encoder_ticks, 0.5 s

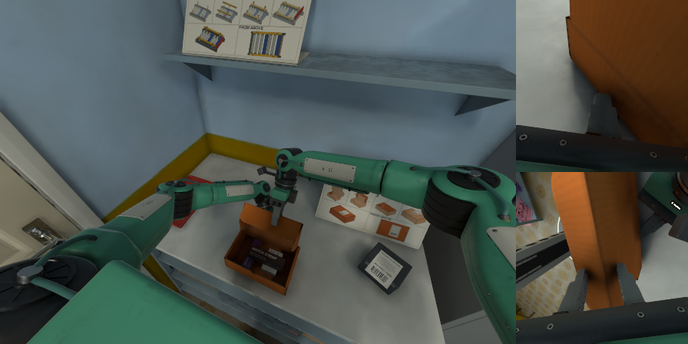R joints 89 -5 -108 68 -61 82 -22, 513 135 213, -41 0 -91, 91 -1 -41, 39. L joints 56 27 -85 55 122 -85 61, 545 144 27, -58 -57 -58, -70 71 1, 0. Torso joints 748. Base. Camera 134 36 766, 68 30 -66, 41 -91 0
3056,1993,821,2823,1350,2975,1797,39,2680,2357,1076,2673,3439,1075,2738,0,748,0,0,2048

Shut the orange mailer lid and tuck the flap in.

3144,1998,742,3073,1152,2787,2057,38,2680,2356,1076,2671,3440,1074,2737,0,747,0,0,2048
